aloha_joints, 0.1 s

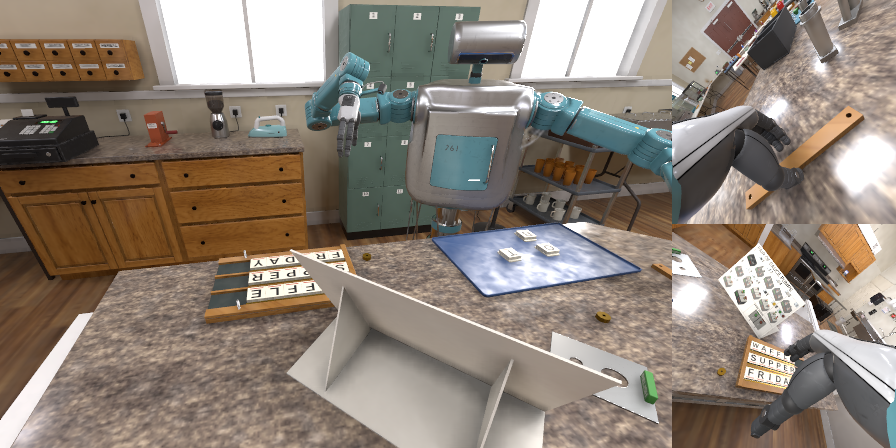R joints 68 72 -29 125 76 -97 42, 421 -342 314, 0 0 -100, 100 0 0, 96, tips 15 -12 123, 21 106 124, 4 106 125. L joints 64 63 -74 74 48 -94 121, 442 585 33, 0 0 -100, 32 -95 0, 40, tips 15 -19 124, 21 -74 126, 4 -74 126. Torso joints 368. Base. Camera 1274 -147 542, -85 -24 -48, -27 96 -1
[1.121, 1.107, -1.291, 1.289, 0.839, -1.642, 2.118, 0.42, 0.015, -0.019, 0.124, 0.021, -0.074, 0.126, 0.004, -0.074, 0.126, 1.181, 1.264, -0.511, 2.183, 1.321, -1.694, 0.739, 1.00, 0.015, -0.012, 0.123, 0.021, 0.106, 0.124, 0.004, 0.106, 0.125, 0.368, 0.000, 0.000, 0.000]

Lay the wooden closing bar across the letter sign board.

[1.100, 1.091, -1.295, 1.261, 0.834, -1.613, 2.114, 0.32, 0.015, -0.025, 0.124, 0.021, -0.068, 0.126, 0.004, -0.068, 0.125, 1.181, 1.264, -0.511, 2.183, 1.321, -1.694, 0.739, 1.00, 0.015, -0.012, 0.123, 0.021, 0.106, 0.124, 0.004, 0.106, 0.125, 0.368, 0.000, 0.000, 0.000]
